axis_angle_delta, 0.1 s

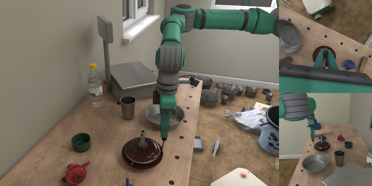R 23 632 133, 0 0 -100, -85 53 0, 17. Camera -455 1011 637, 75 -43 -50, -50 -87 1

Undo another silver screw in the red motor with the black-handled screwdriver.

position: -0.1 0.1 0.0; rotation: 0.00 0.00 -1.00 27.0; gripper: 0.8
